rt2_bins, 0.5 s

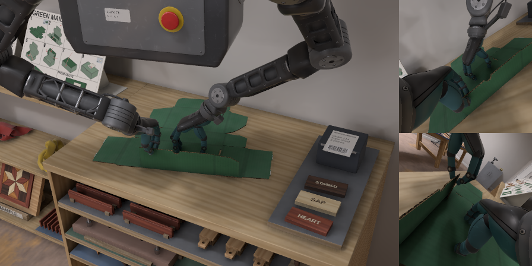R 312 44 17, 0 1 -100, -6 100 1, 63, tips 16 8 124, 21 87 126, 4 84 125, -12 86 122. L 206 126 73, 11 -3 -99, -99 7 -11, 8, tips 16 -39 122, 20 -63 124, 4 -60 122, -12 -64 122. Base. Camera -904 -357 897, 81 24 -54, 28 -96 -2

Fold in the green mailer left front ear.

0 128 128 128 128 128 128 92 128 128 128 128 128 128 128 128 128 128 128 128 154 136 154 131 149 137 169 127 141 130 128 123 129 128 121 131 128 123 128 128 128 128
